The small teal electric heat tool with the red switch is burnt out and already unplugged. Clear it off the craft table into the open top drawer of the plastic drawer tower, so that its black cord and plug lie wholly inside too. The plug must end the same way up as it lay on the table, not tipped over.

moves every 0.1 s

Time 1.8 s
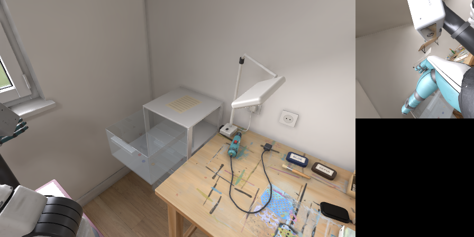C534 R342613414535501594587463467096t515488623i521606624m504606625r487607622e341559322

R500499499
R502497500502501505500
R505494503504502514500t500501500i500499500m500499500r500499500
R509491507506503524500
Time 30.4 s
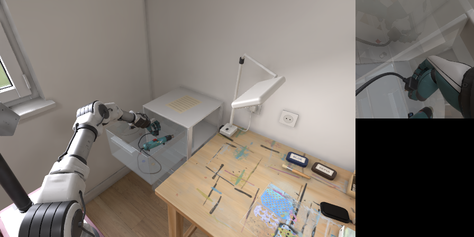C534 R463714531539592505511490599035t513521624i521570626m504573625r487565622e415613428

Rt501490500i500512500m500511500r500517500
Rt502491500i500510500m500511500
Rt501495500i500506500m500505500
Rt501499500m500499500
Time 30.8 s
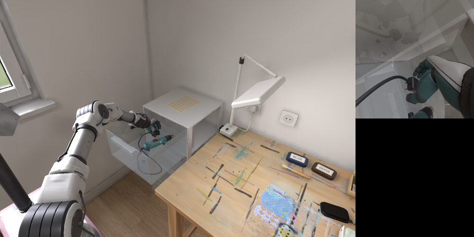C534 R463714531539592505512490599055t515512624i521581626m504584625r487581622e415613428

hold
R499497499
R497492499
R494487499
R491480496
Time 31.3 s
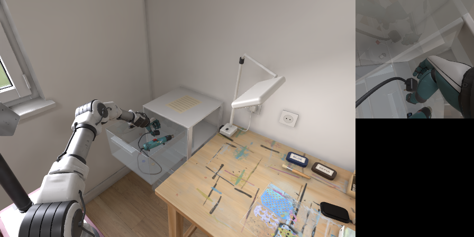C534 R463713531539592505512490599054t515512624i521581626m504582625r487582622e414611427

R487477491t500499500i500501500m500501500r500501500
R484478477
R484482464t500498500i500502500m500502500r500502500
R484481457
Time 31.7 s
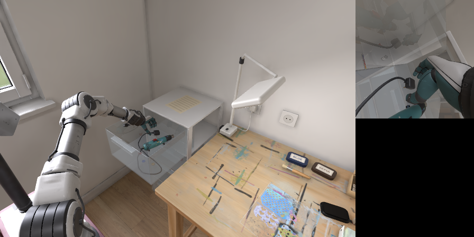C534 R456704523539592506511489599056t515511624i521582626m504583625r487583622e403600423

R486477458t500496500i500504500m500504500r500504500
R488467466t500496500
R492458474t500495500i500505500m500505500r500505500
R496451484t500495500i500505500m500505500r500505500
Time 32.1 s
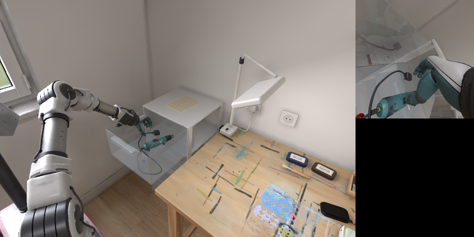C534 R451694510539592506511489599063t515507624i521586626m504586625r487587622e393584415

R499448491t500495500i500505500m500505500r501505500
R500446495t500494500i500506500m500506500r501506500
R501446495t500495500i500505500m500505500r500505500
R500446495t500493500i500506500m500506500r500506500
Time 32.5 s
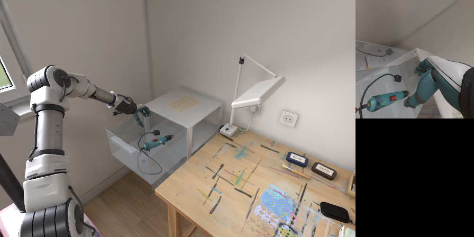C534 R451670506539592506512489599079t515500624i521594626m503594625r488595622e398567405

R500448496i500505500m501505500r500505500
R500457497t500495500i500504500m501505500r500505499e520473480
R500467497m500503500e517481485
R500482498r500501500e510490492
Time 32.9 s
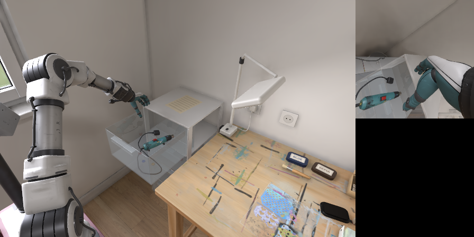C534 R451652505539592505512489599092t515493624i521600626m504600625r488601621e405556397

hold
hold
hold
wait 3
R500499498
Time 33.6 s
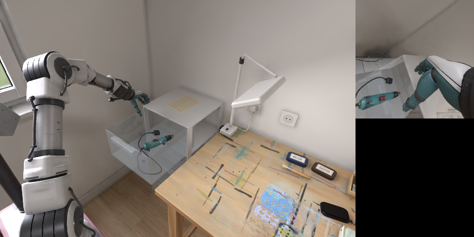C534 R451651504539592505512490599092t515493624i521600626m504600625r488601622e406555396

hold
hold
hold
hold
